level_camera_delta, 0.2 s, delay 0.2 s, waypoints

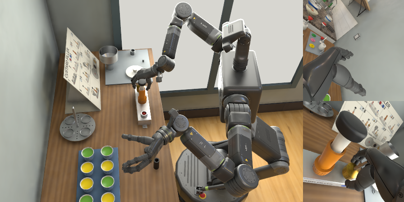R -39 1235 1243, -14 99 2, -98 -14 16, 53, tips 15 12 124, 23 80 125, 7 81 126, -10 40 61, -22 39 56. L -75 902 601, -100 -2 -9, -9 -3 100, 96, tips 15 12 123, 21 -106 124, 4 -106 125, -13 -107 122, -28 -104 102. Base. Camera 1302, 1 73 68, 100 -1 0

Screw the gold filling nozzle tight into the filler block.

R501499500500450500501t500500500i500500500m500500500r500500504l500500502 L500501500501500500500t500500500 B500500500
